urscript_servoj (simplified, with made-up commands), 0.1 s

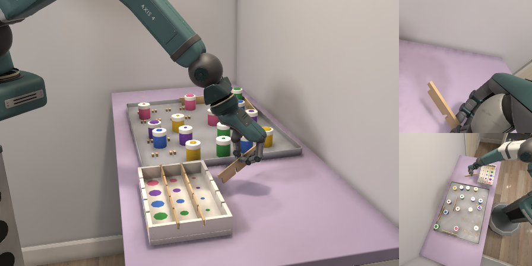R joints 74 52 86 13 19, 260 -614 63, 15 16 -98, 2 -99 -16, 1, tips 13 28 126, 20 46 120, 5 42 113. Torso joints 659. Base. Camera -596 -1022 504, 79 49 -37, 52 -85 -2
servoj([1.2942, 0.9131, 1.4981, 0.2213, 0.3238])
rq_move(252)
set_thumb([0.013, 0.028, 0.126])
set_index([0.020, 0.046, 0.120])
set_middle([0.005, 0.042, 0.113])
set_torso([0.659])
set_base([0.000, 0.000, 0.0000])

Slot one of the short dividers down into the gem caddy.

servoj([1.3004, 0.8923, 1.5543, 0.1349, 0.4780])
rq_move(254)
set_thumb([0.013, 0.031, 0.125])
set_middle([0.005, 0.040, 0.112])
set_base([0.000, 0.000, -0.0004])
